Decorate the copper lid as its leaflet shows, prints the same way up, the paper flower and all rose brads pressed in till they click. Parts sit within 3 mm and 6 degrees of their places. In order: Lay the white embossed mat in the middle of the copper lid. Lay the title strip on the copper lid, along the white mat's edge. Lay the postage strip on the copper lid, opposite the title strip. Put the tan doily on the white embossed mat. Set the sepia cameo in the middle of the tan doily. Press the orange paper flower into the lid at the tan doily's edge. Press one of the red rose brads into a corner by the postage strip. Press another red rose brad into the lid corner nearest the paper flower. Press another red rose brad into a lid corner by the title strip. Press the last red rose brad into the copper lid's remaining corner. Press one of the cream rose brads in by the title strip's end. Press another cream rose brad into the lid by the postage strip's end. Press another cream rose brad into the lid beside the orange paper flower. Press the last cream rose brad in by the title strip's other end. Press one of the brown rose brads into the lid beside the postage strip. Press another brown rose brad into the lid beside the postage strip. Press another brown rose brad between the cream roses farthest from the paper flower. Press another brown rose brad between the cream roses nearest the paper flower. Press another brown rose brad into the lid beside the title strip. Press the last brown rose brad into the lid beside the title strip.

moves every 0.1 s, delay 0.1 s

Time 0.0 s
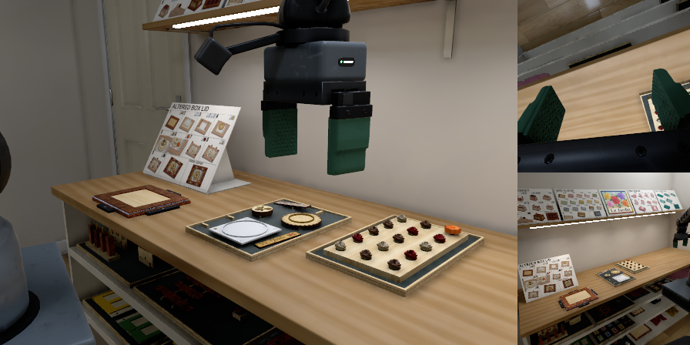C513 R514525355499600500448500585094e435446349

hold
B500500502
B500500509
B500500519
B500500529
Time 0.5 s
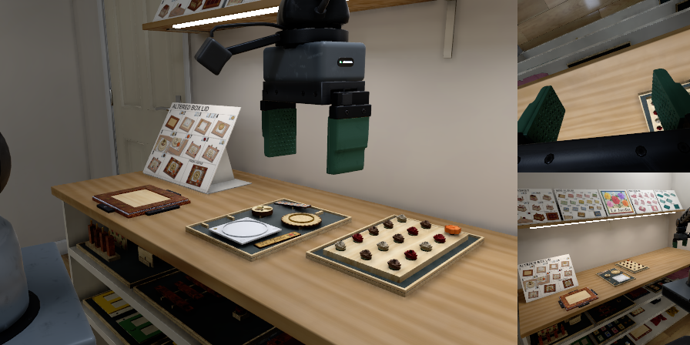C513 R514525358499600500446500584094e435446350

R500500501 B500500537
B500500544
B500500552
B500500559
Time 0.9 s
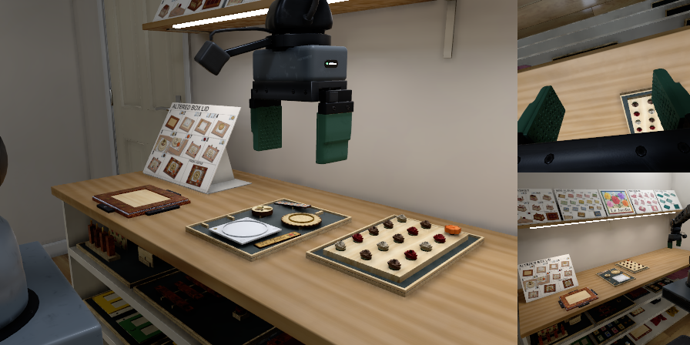C513 R510525371499600500435500576094e433446353

B500500566
B500500570
B500500575
R499500501 B500500578
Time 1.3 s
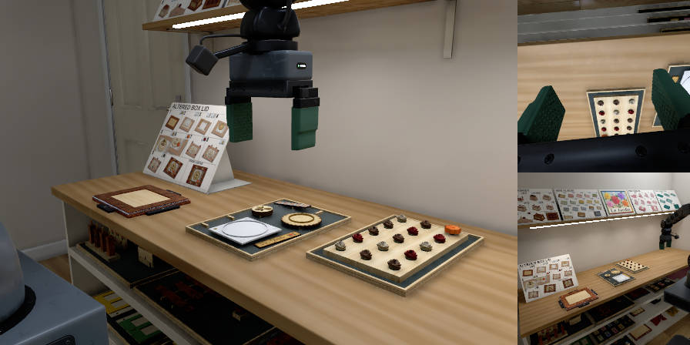C513 R500525394499600500419500559094e430446358

B500500582
B500500583
B500500584
B500500582
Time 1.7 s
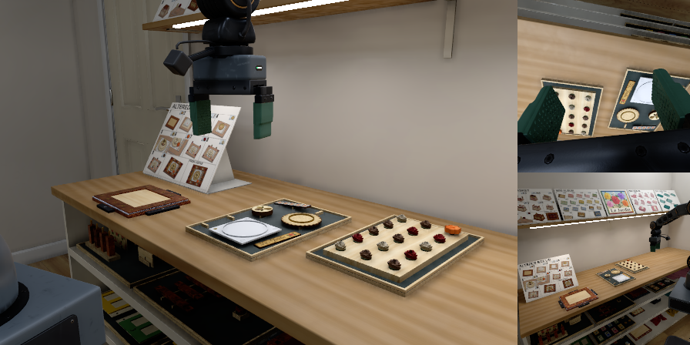C513 R486525413499600499408500540094e425446362

B500500580
B500500578
B500500575
B500500570
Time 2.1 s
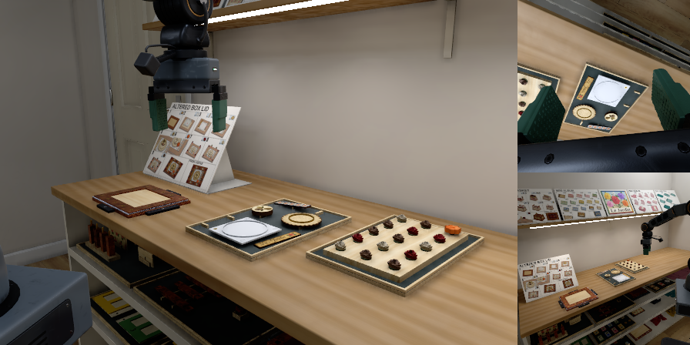C513 R467525429500600499402500518094e420446365

R501500500 B500500565
B500500557
B500500550
B500500543
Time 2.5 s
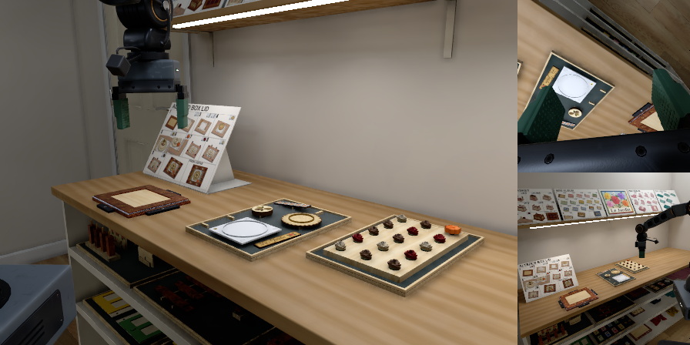C513 R451525438500600499400500500094e415446367

B500500535
B500500525
R501500499 B500500516
B500500507
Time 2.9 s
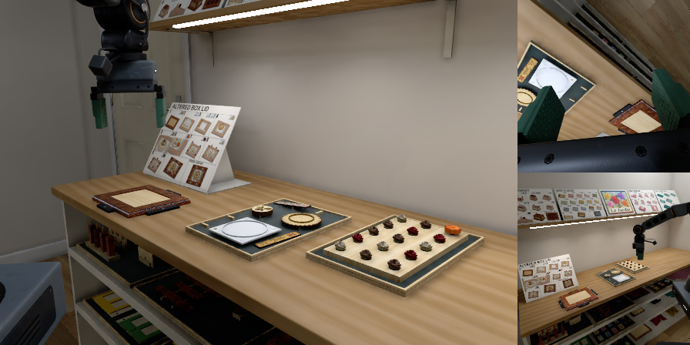C513 R443525441500600499400500492094e413446367

R501500500 B507500502
B521500499
B536500499
B547500499
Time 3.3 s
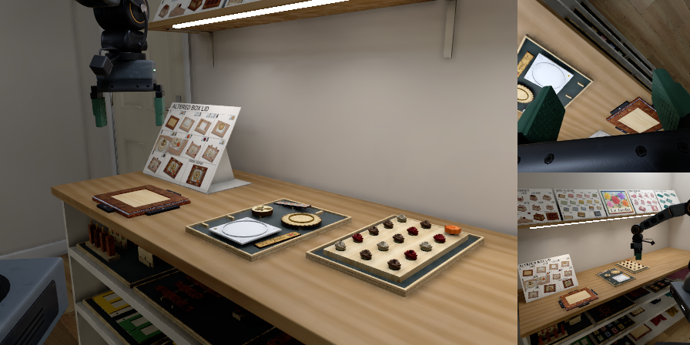C513 R442525449500600499400500492094e412446376

B550500500
B545500500
B534500500
B518500500
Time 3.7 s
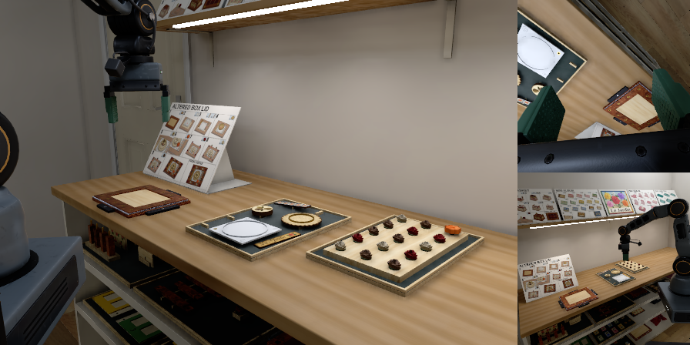C513 R440526469500600499400500492094e410446394

B506500495
B503500484
B506500469
B510500455
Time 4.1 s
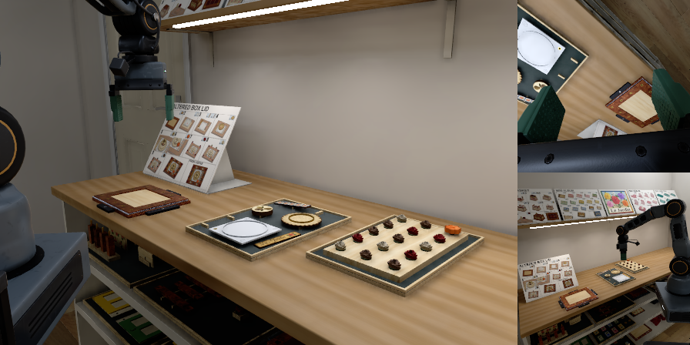C513 R446525469500600499400500498094e411446397

R501500500 B512499444
B514499435
B515499429
R501500500 B516499427
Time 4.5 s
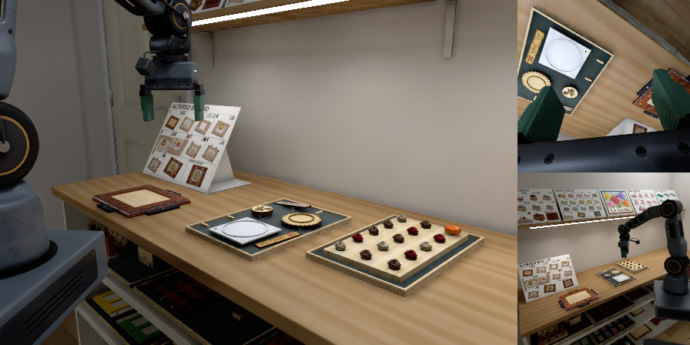C513 R463525466500600499401500514094e417446401

B517499425
B516499428
B515499433
B513499442
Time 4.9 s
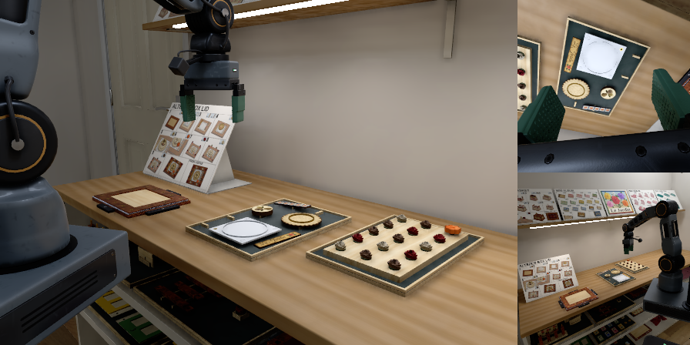C513 R485525457499600499407500537094e424446405

B511499452
B508499466
R499500500 B505500480
R499500501 B502500491
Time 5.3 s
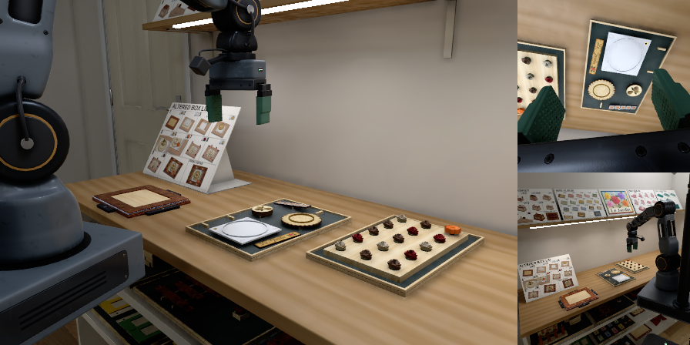C513 R492525453499600499411499546094e428446407

B504500488
B511499472
B517499454
B522499443
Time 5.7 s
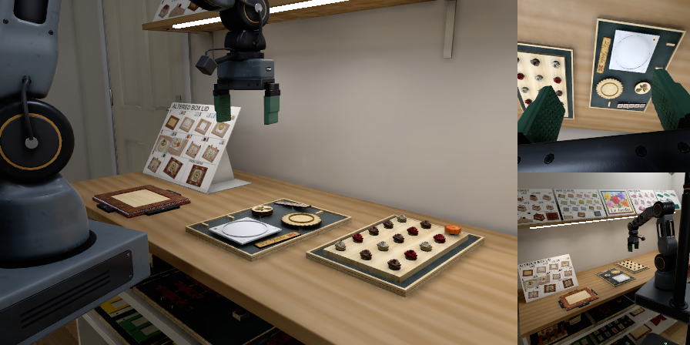C513 R499525450499600499415500553094e431446409

R500500499 B524498437
B525498434
R501500499 B524498438
B521499449
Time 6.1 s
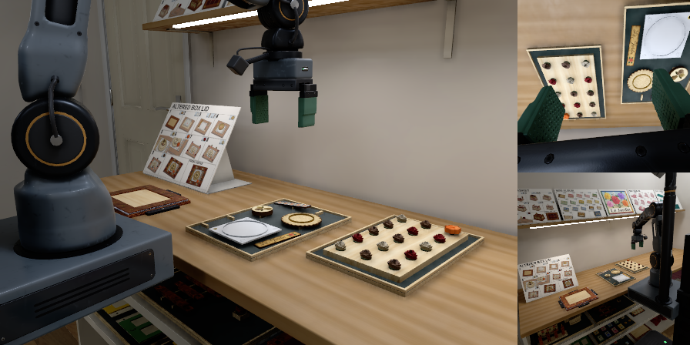C513 R516525440499600500427500568094e441446413

B515499462
R499499500 B509499478
hold
R499500501
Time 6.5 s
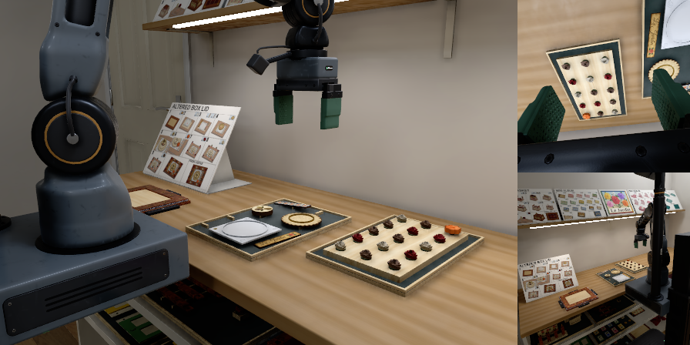C513 R522525436499600500432500573094e445446415

hold
hold
hold
hold
R494510507500500500472 B500500500
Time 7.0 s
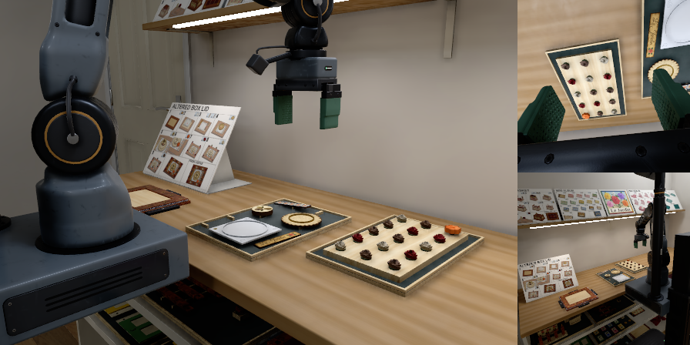C513 R521525436499600500432500573094e445446415

R488521514
R483530520
R480535523
R478538525
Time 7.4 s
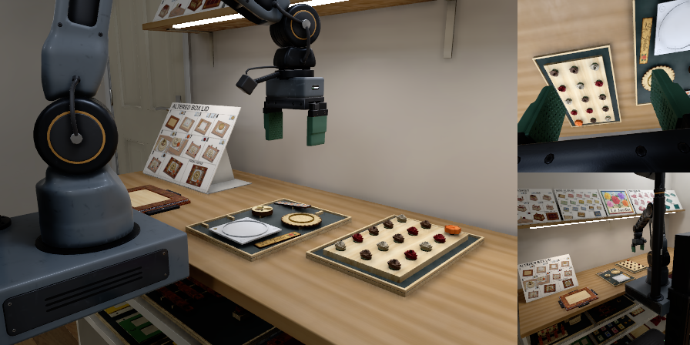C513 R515537444499600499432500573083e446446417

R477539527
R477539527
R478539526
R478539526
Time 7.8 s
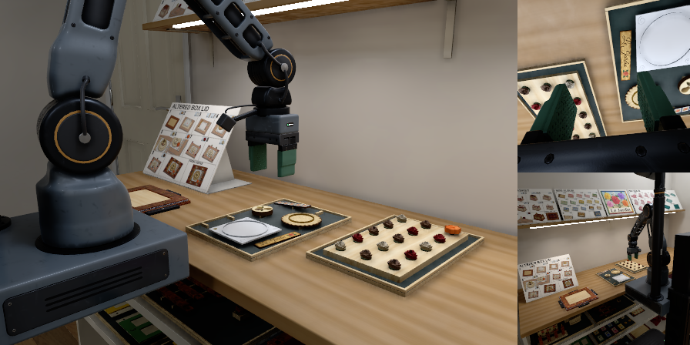C513 R505554455499600499432500573066e451448422

R477539526
R477539527
R478539527501501500500
R479538526
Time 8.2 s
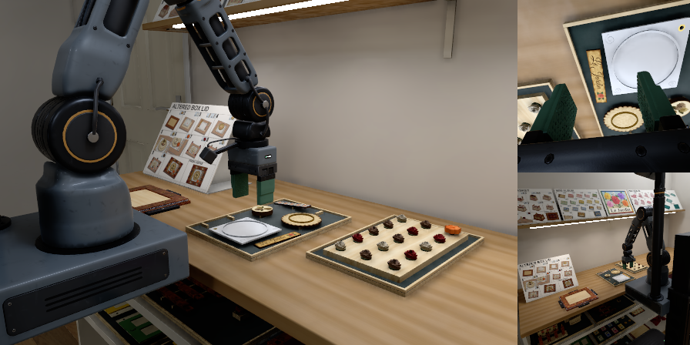C513 R495571466499600499432500574066e458452434

R480535524
R483528519
R488521514
R494511508
